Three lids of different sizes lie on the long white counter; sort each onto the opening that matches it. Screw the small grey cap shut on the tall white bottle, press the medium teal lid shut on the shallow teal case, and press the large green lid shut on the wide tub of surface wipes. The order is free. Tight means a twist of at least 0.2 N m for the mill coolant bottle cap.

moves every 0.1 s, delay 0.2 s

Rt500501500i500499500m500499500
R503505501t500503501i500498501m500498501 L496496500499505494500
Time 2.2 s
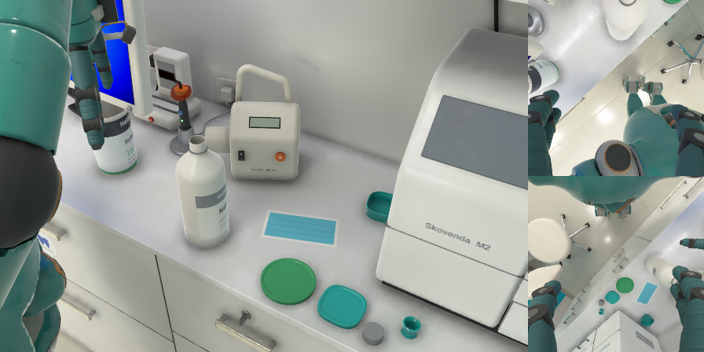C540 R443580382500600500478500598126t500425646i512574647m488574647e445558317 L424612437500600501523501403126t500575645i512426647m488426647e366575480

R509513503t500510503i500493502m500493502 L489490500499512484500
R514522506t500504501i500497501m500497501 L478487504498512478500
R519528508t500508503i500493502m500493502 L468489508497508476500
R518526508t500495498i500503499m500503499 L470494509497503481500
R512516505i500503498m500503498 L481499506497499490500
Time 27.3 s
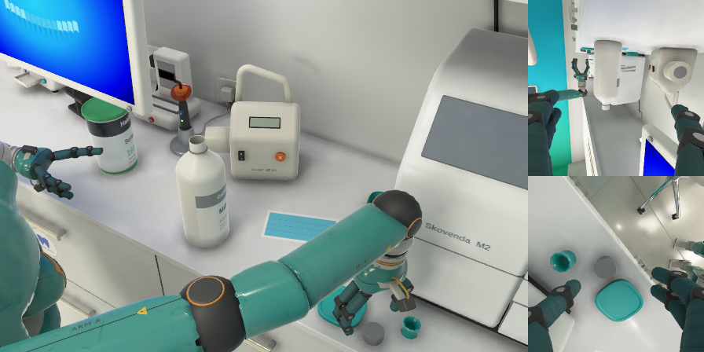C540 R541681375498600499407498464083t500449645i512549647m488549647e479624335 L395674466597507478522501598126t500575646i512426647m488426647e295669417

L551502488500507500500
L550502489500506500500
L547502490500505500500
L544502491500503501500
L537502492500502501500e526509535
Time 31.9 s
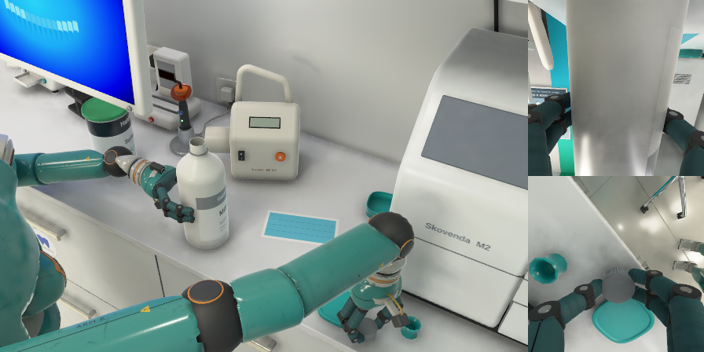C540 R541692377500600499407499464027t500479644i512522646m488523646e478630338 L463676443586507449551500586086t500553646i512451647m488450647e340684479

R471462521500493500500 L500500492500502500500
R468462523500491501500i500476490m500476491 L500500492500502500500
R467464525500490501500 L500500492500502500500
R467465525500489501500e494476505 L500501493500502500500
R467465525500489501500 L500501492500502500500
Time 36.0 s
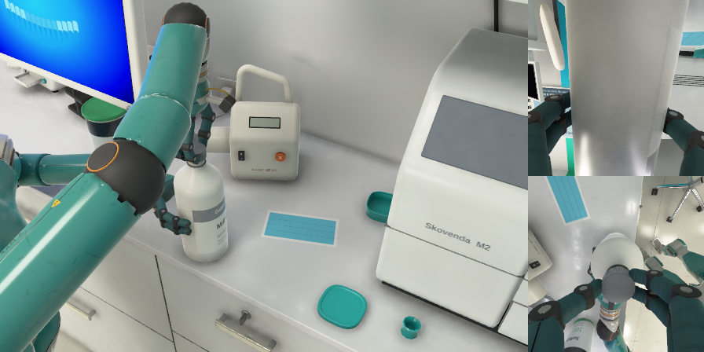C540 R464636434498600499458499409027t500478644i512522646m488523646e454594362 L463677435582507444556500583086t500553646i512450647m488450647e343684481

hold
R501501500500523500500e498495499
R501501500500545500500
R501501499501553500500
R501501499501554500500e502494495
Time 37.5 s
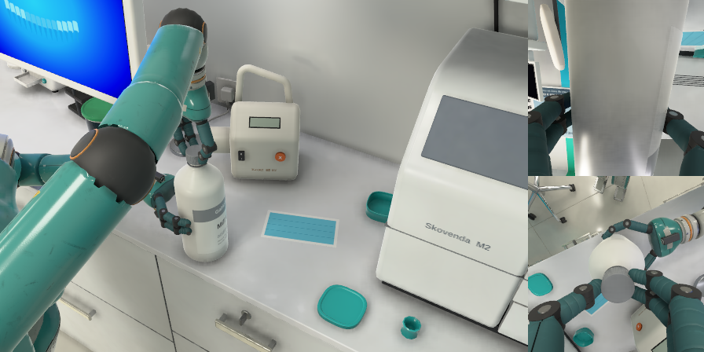C540 R464637433499600501449499586027t500478644i512522646m488522646e452587359 L463677435582507444556500583086t500553646i512451647m488450647e343684481

R499501500500554500500
R499501500500553500500e499499501
R500501501500553500500
R500501501500554500500
R500501501500554500500e499502503
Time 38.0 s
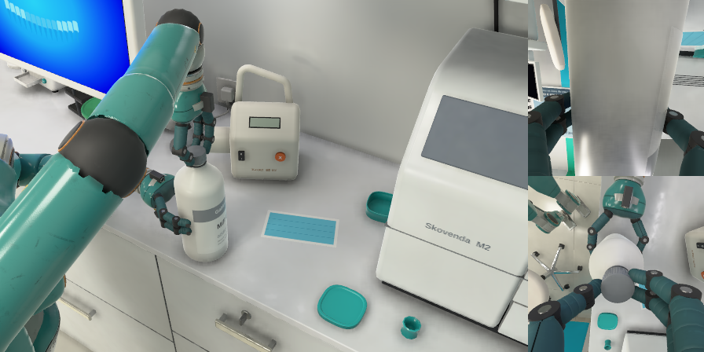C540 R463637433501600501546498589027t500478644i512522646m488522646e451584358 L463677435582507444556500583086t500553646i512451647m488450647e343684481

R500501501500554500500
R501501501500554500500e499503504
R500501502500553500500
R500501502500553500500
R501501501500550500500e499502503
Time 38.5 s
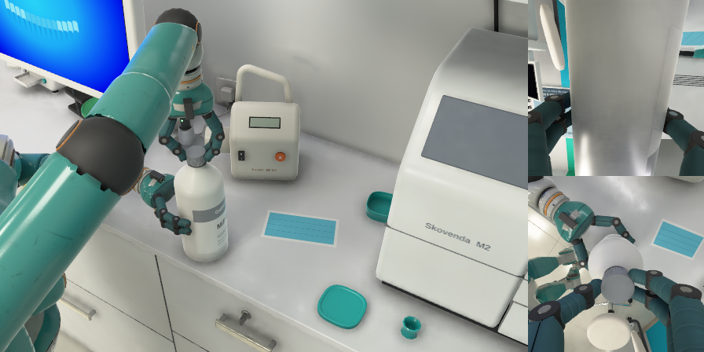C540 R463637433502600500600498507027t500478644i512522646m488522646e450585360 L463677435582507444556500583086t500553646i512451647m488450647e343684481

R501501500500532500500
R501501500
hold
hold
Rt500515495i500488496m500488496 Lt500483500i500516500m500516500
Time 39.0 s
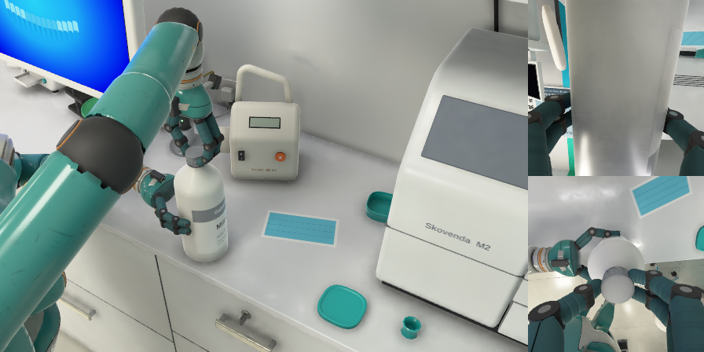C540 R463638434501600499583498444027t500478644i512521645m488523646e449585361 L463677435582507443557500582086t500553646i512451647m488450647e343685480

Rt500499500i500499500m500499500 Lt500501500i500500501m500500501
Rt500499500i500501500m500501500 Lt500501500i500499500m500499500
Rt500498500i500503500m500502500 Lt500502500i500498500m500498500
Rt500497500i500504500m500503500 Lt500502500i500497500m500497500
Rt500492500i500509500m500508500 Lt500506500i500493500m500494500
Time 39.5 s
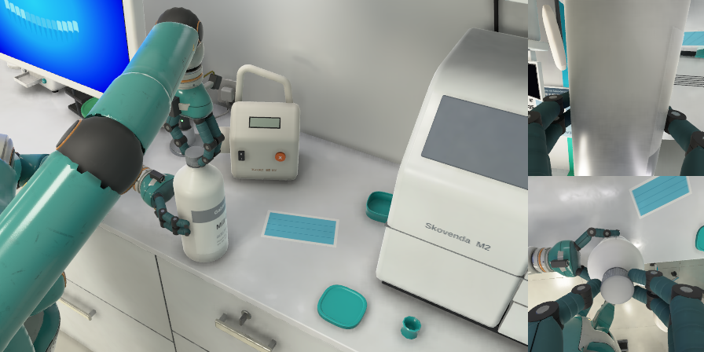C540 R463638434502600499582498443031t500475645i512522646m488525646e449585361 L463677435582507443557500582092t500557645i512448647m488447647e343685480

Rt500482500i500518500m500516500 Lt500511500i500484500m500484500
Rt500477501i500524501m500522501 Lt500511500i500487500m500487500
Rt500474501i500527501m500526501 Lt500506500i500493500m500493500
Rt500482500m500519500 Lt500501500
Li500501500m500501500
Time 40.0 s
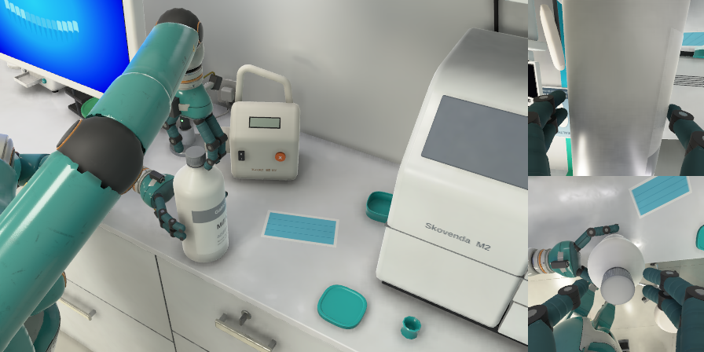C540 R463638434501600499582498443071t500455646i512544647m488543647e449585361 L463677435582507444556500583119t500569645i512433647m488432647e343684481

hold
hold
Rt500499500
hold
hold
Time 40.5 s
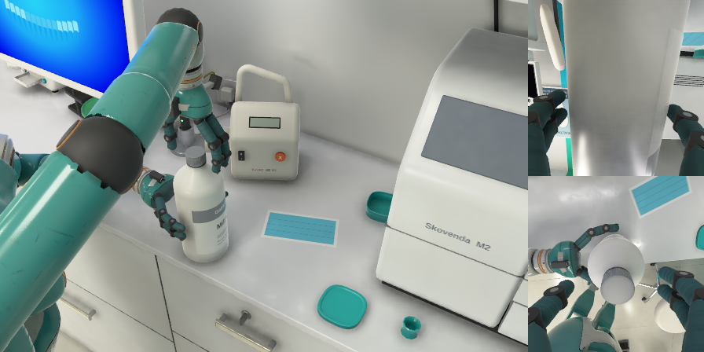C540 R463638434501600499582498443100t500441646i512558647m488558647e449585361 L463677435582507444556500583118t500568645i512433647m488433647e343684481

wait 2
R500495500
R500485500
R503477497500496500500
R510473492500488500500
R520478484500478500500
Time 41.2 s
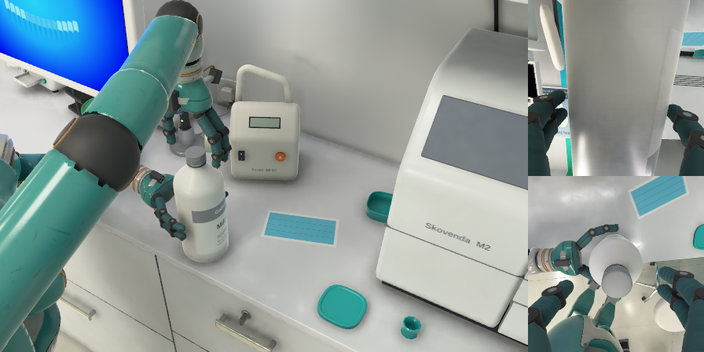C540 R463633434502600499582498443100t500440646i512558647m488558647e448585361 L463677435582507444556500583118t500568645i512433647m488433647e343684481

R530490476500468500500
R534499472500462500500e523499475 L497500502
R534503473500460500500e521500475 L492500506
R530507475499460500500 L485500510
R527510477499460500500 L481500512
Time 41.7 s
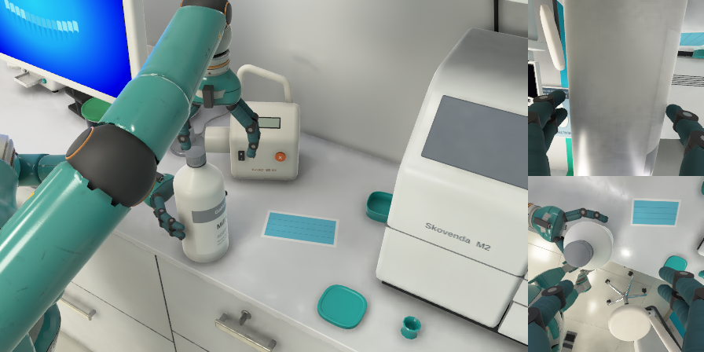C540 R478626423502600500600498494100t500440646i512558647m488558647e454583354 L462677436582507444556500583118t500568645i512433647m488433647e342684480

R526514479500459500500 L479500513
R525516480500459500500 L478499513
R523518481499460500500e515511484 L478498510
R521520483499460500500e514513485 L478497508
R521522483500459500500e515515484 L480497507
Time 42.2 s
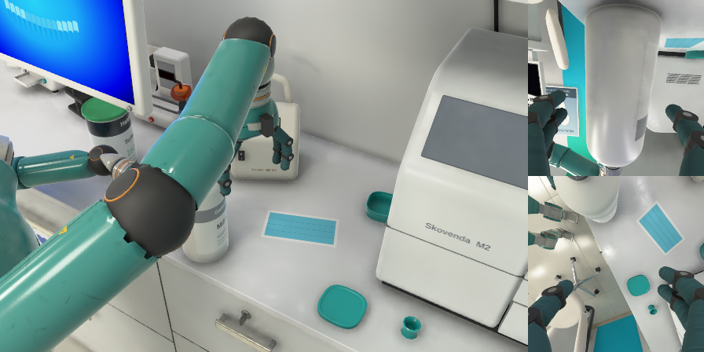C540 R492633411501600501576498565100t500440646i512558647m488558647e466588342 L451676442582507444556500583118t500568645i512433647m488433647e330684473

R521524483500459500500e514516483 L485497505
R520525484500460500500e513516487 L491498502
R519525485500460500500e512517488 L497499500500500500500
R520526484500459500500e511517488 L500500500
R521526483500459500500
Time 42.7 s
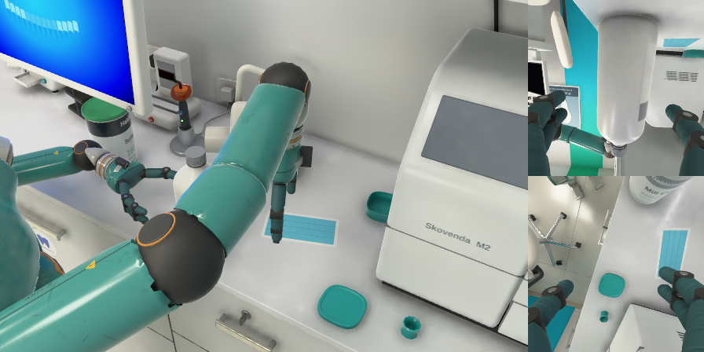C540 R504646402500600502509498600100t500440646i512558647m488558647e473596333 L443675444582507444556500583118t500568645i512433647m488433647e322682467

R522528482500460500500
R523529481500460500500 L500500500
R522528482500464499500
R520525484500470499500
R517521487499477500500e502511496
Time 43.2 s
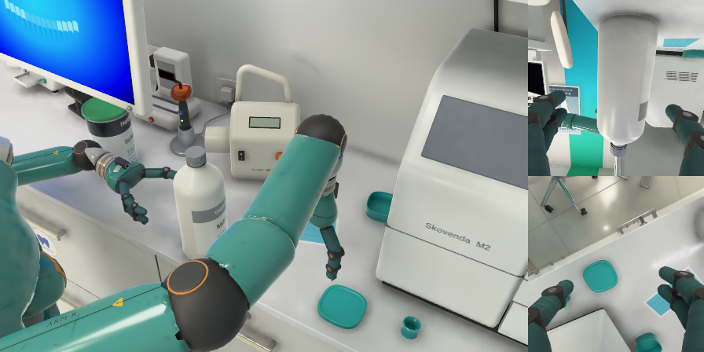C540 R516661392499600502438498578100t500440646i512558647m488558647e479607327 L443675444582507444556500583118t500568645i512433647m488433647e322682467

R512516491499484500500
R507510494500490500500
R503505497
hold
hold
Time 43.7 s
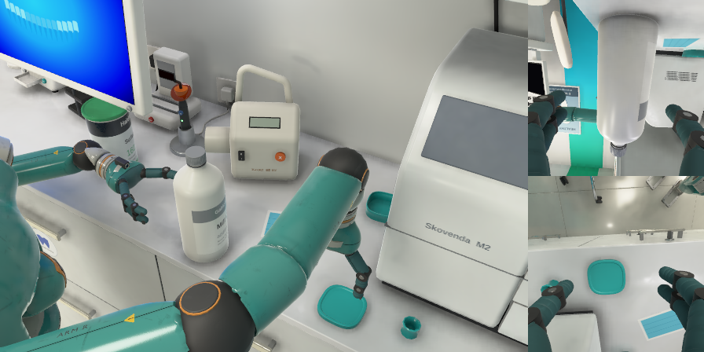C540 R523670386498600501416498553100t500440646i512558647m488558647e481613324 L443675445582507444556500583118t500568645i512433647m488433647e322682467

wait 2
R500496500500500499500e500502499 L500497500
R500486500e499504501 L500489500500500499500e499487505
R500476500500500499500e495500504 L500480500e498476509
R500470500500500498500e491494507 L500474500501500499500e498470511
R500468500e487488511 L500471500500500499500e498468513
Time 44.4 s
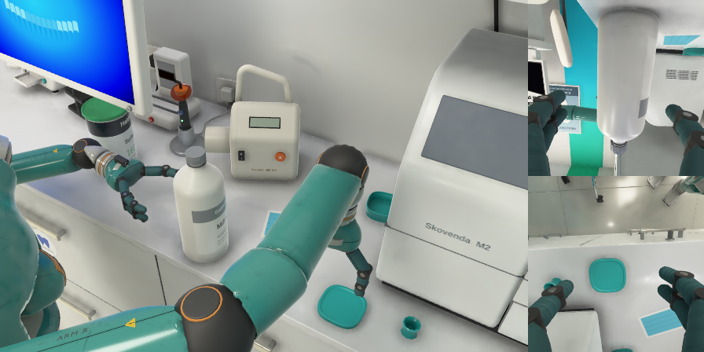C540 R523667386499600501415499553100t500440646i512558647m488558647e481614324 L443672444582507444556500583118t500568645i512433647m488433647e321680468

R500474500e485486513 L500474500500500499500e498471511
R500482500500500500500e484486514 L499482500e498477507
R500485500e480485517 L499485500e498478507
R501487501e472481528 L500486500500500501500e499476509
R501492505500499499500e456471552 L500494500500500503500e499478509
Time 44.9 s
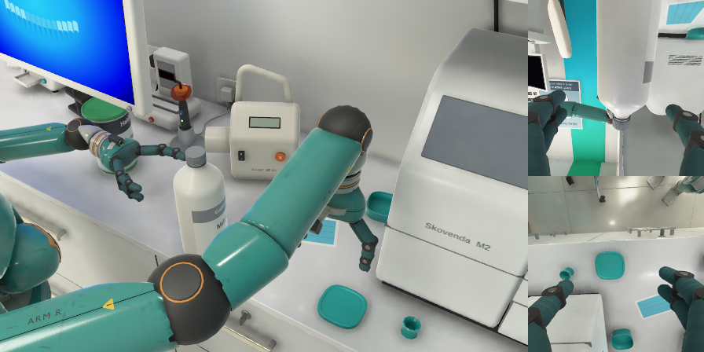C540 R523651386501600502415500553100t500440646i512558647m488558647e474608330 L443658444582505444556498583118t500568645i512433647m488433647e321665474

R499504500499500501500e463477547 L500503500499500503500e499485508
R497513497e482492525 L500505501
Re500504506
hold
hold
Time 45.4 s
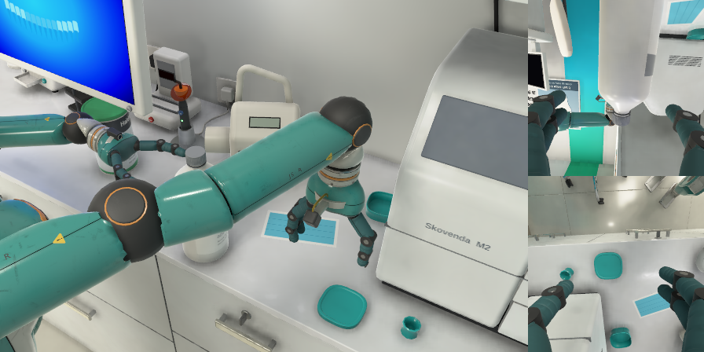C540 R521651386499600501416498554100t500440646i512558647m488558647e458598348 L442656445582507444556501583118t500568645i512433647m488433647e320656478

R499497501
R500498501500500500500 L502498499
L506496497498499501500
L511494494495499501500
R500498500 L515492492493499501500
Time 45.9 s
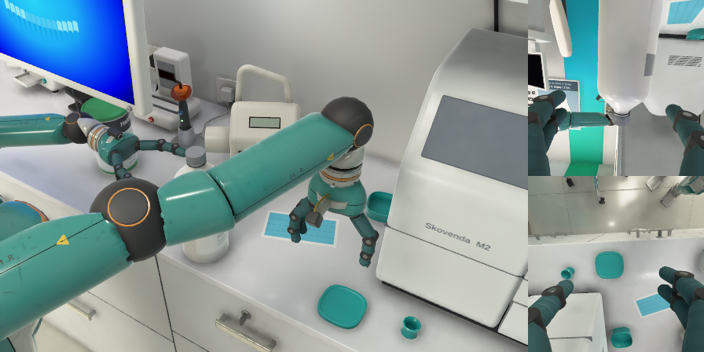C540 R522649386500600501415499553100t500440646i512558647m488558647e458598348 L443656445582507444556500583118t500568645i512433647m488433647e321656478

L519489490491498502500
L523486488489497503500
L525484487487497503500e528496514
Re499499502 L525482486485497502500
L525479485483497502500
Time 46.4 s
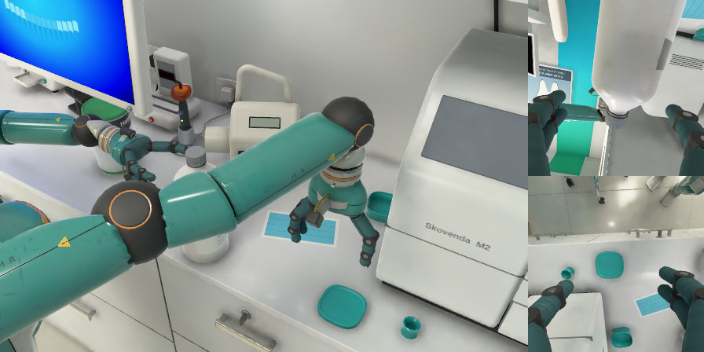C540 R522649386500600501415499553100t500440646i512558647m488558647e459598347 L453650440584502446553514584118t500568645i512433647m488433647e330654485

L524476486482497503500
L522475488481497502500e535479517
Re500499500 L519473491480497501500e535477515
L516470494479497500500e533473514
L513469498479497499500e531470513
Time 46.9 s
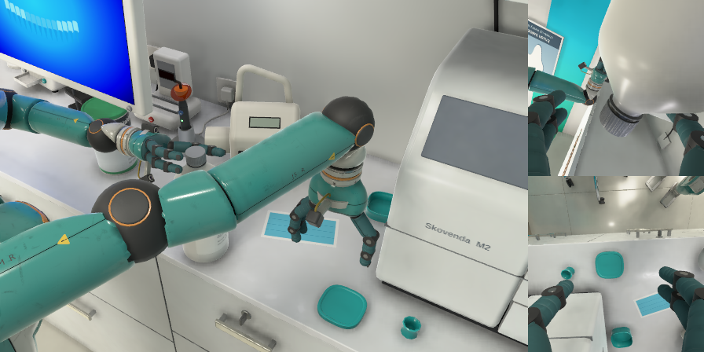C540 R523649386500600501415499553100t500440646i512558647m488558647e459598347 L467638433588489454546543578118t500568645i512433647m488433647e349648493

L509468502479498497500e527468510
Re498498502 L505467506478499496500e523467509
L502466510478499495500e519466507
Re499499501 L498467513479500494500e515468505
L495468514480501492500e511469504
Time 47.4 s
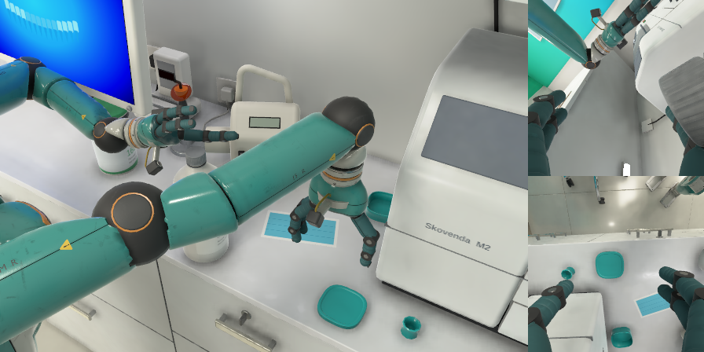C540 R523649386500600501416499554100t500440646i512558647m488558647e459598348 L473620433589468467546569556118t500568645i512433647m488433647e365631500

L492469516481501492500e508471502
Re499499502 L491470517483501492500e505474501
L490473516485502491500e503478501
L489477515487502491500e501481500
Re499499500 L489481513490502493500e500485500
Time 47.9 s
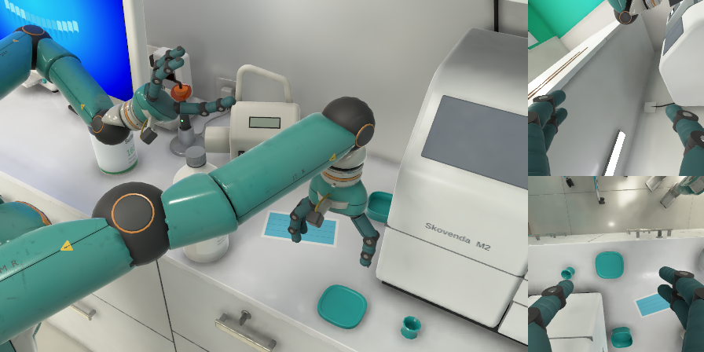C540 R523649386500600501415499553100t500440646i512558647m488558647e459598348 L470602441582446482557577529118t500568645i512433647m488433647e371614502

L491486509492502495500e499489500
Re499499501 L494490507495501496500e500493500
L497494504497500497500e501497500
hold
L500500500
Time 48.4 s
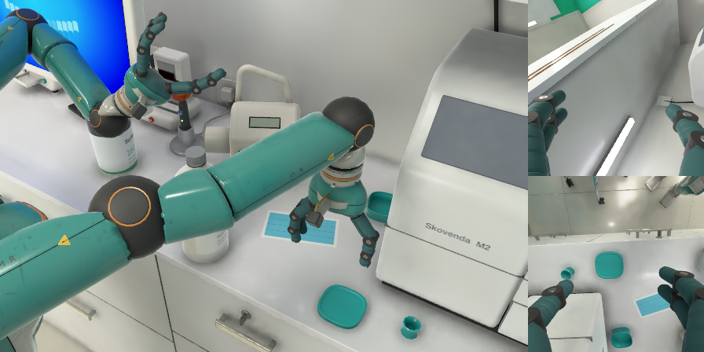C540 R522649386500600501415499553100t500440646i512558647m488558647e458597348 L464592448574434489567573513118t500568645i512433647m488433647e370606502

hold
hold
hold
Le496509501
Le493517501
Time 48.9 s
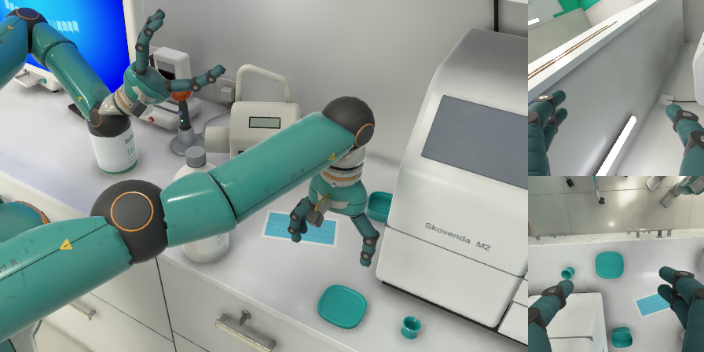C540 R523649386500600501415499553100t500440646i512558647m488558647e459598348 L464591448573433490568572512118t500568645i512433647m488433647e371606502

Re499499501 Le492521501
Le492523500
Le492526499
L499499500e491529498
Le491532496
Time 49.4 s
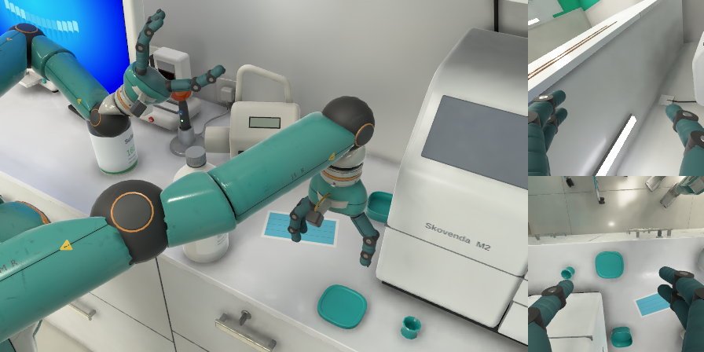C540 R523649386500600501415499553100t500440646i512558647m488558647e459598348 L464591448574433490568572512118t500568645i512433647m488433647e367615502

Le492535494
L500500501500500499500e493538492
L500499501e494541489
Re499499501 Le495542485
Le496542482
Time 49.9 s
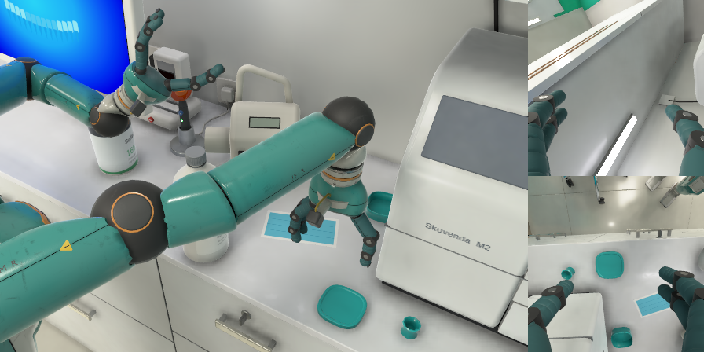C540 R523649386500600501415499553100t500440646i512558647m488558647e459598348 L464591448573433490568572512118t500568645i512433647m488433647e363633499

L500499499e498542479
Re499499502 Le500542476
Le502540473
L499499501e503536472
Re498499502 Le504532472
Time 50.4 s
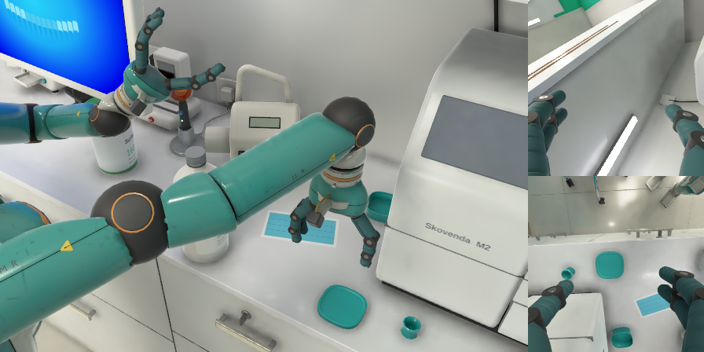C540 R523649386500600501416499554100t500440646i512558647m488558647e459598348 L464591448574433490568573512118t500568645i512433647m488433647e361657489

Le505527474
Le506521477
Le505516482
hold
hold
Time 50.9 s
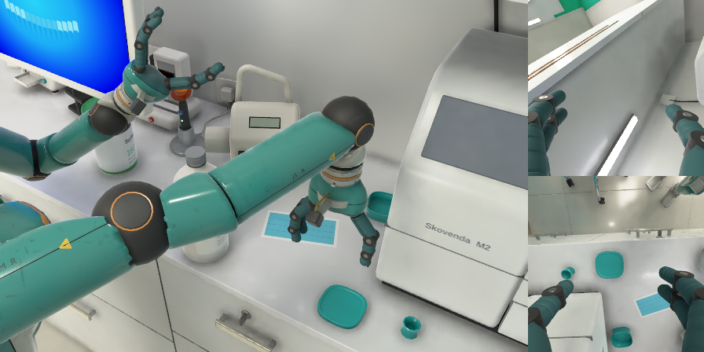C540 R523649386500600501415499553100t500440646i512558647m488558647e459598347 L464591448574433490568573512118t500568645i512433647m488433647e364673475

hold
L509503502493499502500t500495500i500504500m500504500
L519506505485499505500
L527507509479499507500m500504500
L533507513475498509500t500497500i500503500m500504500e534494498
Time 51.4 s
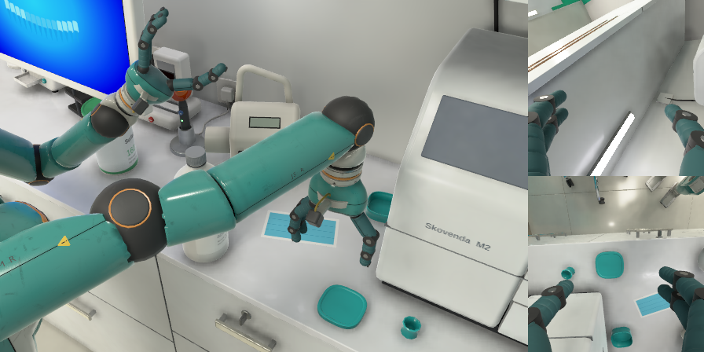C540 R522649386500600501415499553100t500440646i512558647m488558647e459597348 L467592449575434496566575507113t500566646i512436647m488436647e366674472

Re500500499 L538505516472498510500i500503500m500504500e541493495
L540503517470499509500t500498500i500503500e547492489
Re499499501 L541502518469500509500t500499500i500499500m500499500
L539501518471500508500t500492502i500506501m500506501
L523500511483499505500t500498500i500502500m500501500
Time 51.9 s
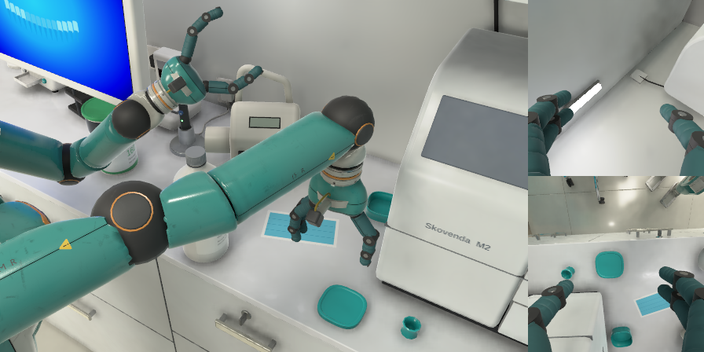C540 R523649386500600501415499553100t500440646i512558647m488558647e459598347 L486595458583452528555577468104t500561646i512440647m488441647e385672469

L507500504t500492501i500506501m500507501
Lt500502499i500499499m500498499
L499499501500500500500t500494500i500505500m500505500
L500499500t500504499i500498499m500497499
L504500501498500501500
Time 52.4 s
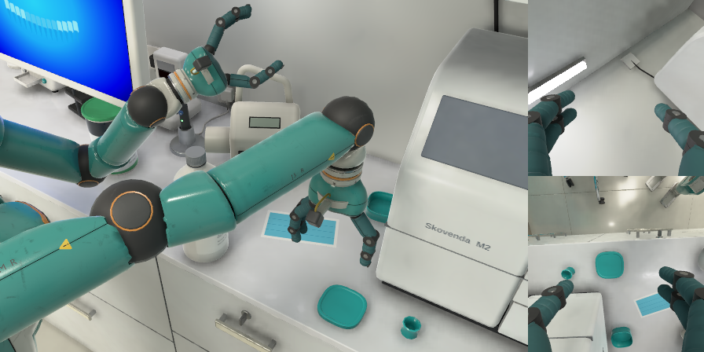C540 R522649386500600501415499553100t500440646i512558647m488558647e459598348 L495596463585464538551572453095t500556646i512444647m488444647e398669464

L520501508487500504500
L537503515476501507500e536483484
Re499499501 L546506516472502509500e541477483
L547511514472503511500e538475483
Re499499501 L546516511473504512500e534474485
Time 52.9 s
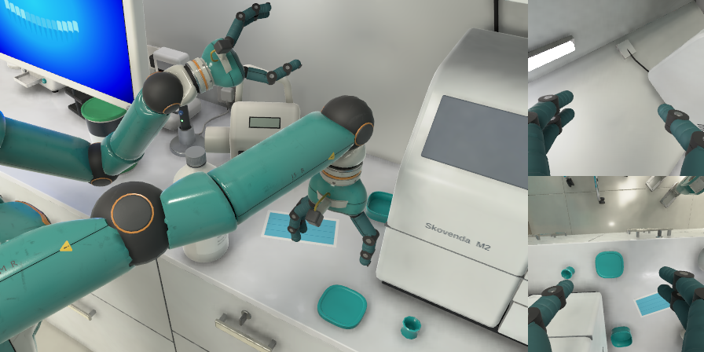C540 R523649386500600501415499553100t500440646i512558647m488558647e459598347 L506597468587480544546561436100t500559646i512442647m488442647e407665461

L545520508475505512500e528474488
Re499500501 L543525505479507512500
L540530502482509512500
L535535501485510512500
L531540500487511512500
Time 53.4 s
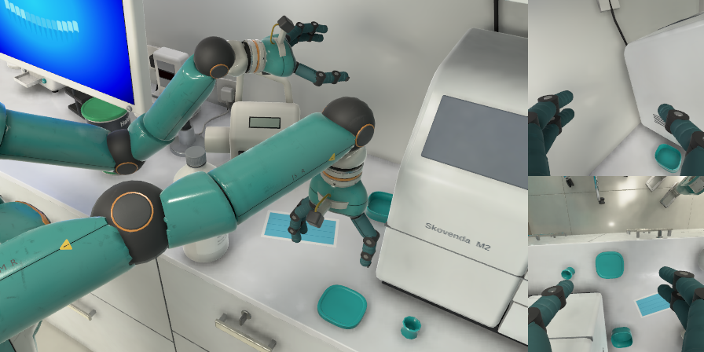C540 R523649386500600501416499554100t500440646i512558647m488558647e459598348 L530609473591519536529533410100t500559646i512442647m488442647e424651453

L527542498490512511500
L523544498493512509500
L518543498495512508500
L515541498496511507500
L511535499497510505500
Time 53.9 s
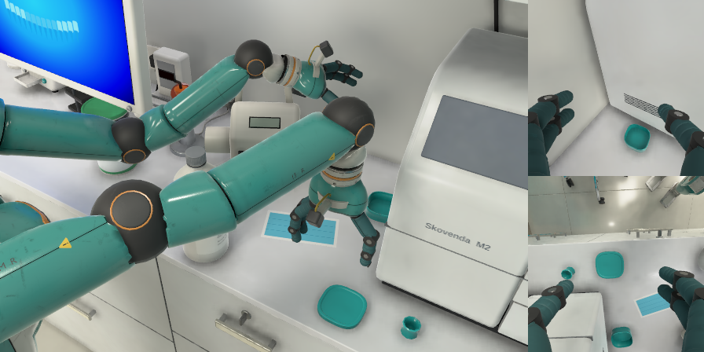C540 R523649386500600501415499553100t500440646i512558647m488558647e459598348 L545632471590543511504517401100t500559646i512442647m488442647e429644452

L507530499498508503500
L504523499499506502500
L503518499499504502500
L502510500
L501503500500501500500
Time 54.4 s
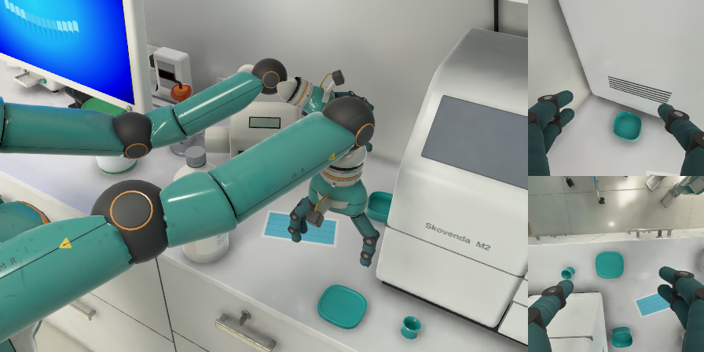C540 R523649386500600501415499553100t500440646i512558647m488558647e459598348 L550649470587549495487512401100t500559646i512442647m488442647e430641453

hold
hold
R500502500 L500503500
R505512495497500500500e498497511 L500515500500500502500e502511500
R504536499498500504500e505509512 L500526500499500503500e505528499
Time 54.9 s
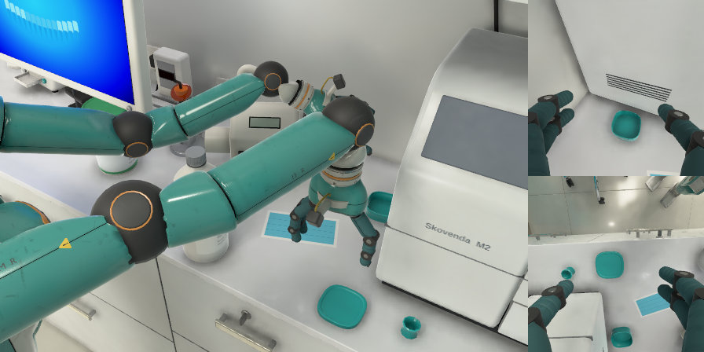C540 R523649386500600501415499553100t500440646i512558647m488558647e459598348 L550650470587550493486511402100t500559646i512442647m488442647e431640453

R500558505499500509500e515529507 L500525501e507539500
R501550504499500507500e514530505 L501506501500500498500e507533500
R501521502500500503500e506514503 L501487500501500496500e505514498
L499483499
hold
